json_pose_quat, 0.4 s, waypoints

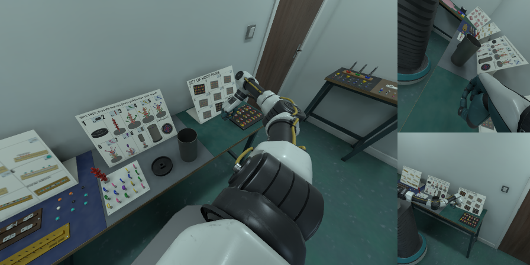R 310 -627 132, 0 1 -100, 44 90 1, 0, tips 17 38 107, 19 53 108, 7 44 67, -10 42 60, -21 41 54. Base. Head -48 47. Camera 47 -67 664, 45 -51 -74, -75 -66 0
{"arm": {"position": [0.310, -0.627, 0.132], "rotation": [0.002, -0.223, -0.975, -0.005], "gripper": 0.000, "thumb": [0.017, 0.038, 0.107], "index": [0.019, 0.053, 0.108], "middle": [0.007, 0.044, 0.067], "ring": [-0.010, 0.042, 0.060], "little": [-0.021, 0.041, 0.054]}, "base": [0.000, 0.000, 0.000], "head": [-0.846, 0.819]}

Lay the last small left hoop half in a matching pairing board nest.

{"arm": {"position": [0.338, -0.650, 0.132], "rotation": [0.004, -0.431, -0.903, 0.004], "thumb": [0.018, 0.041, 0.105], "index": [0.020, 0.049, 0.106], "ring": [-0.011, 0.042, 0.060], "little": [-0.021, 0.040, 0.054]}}
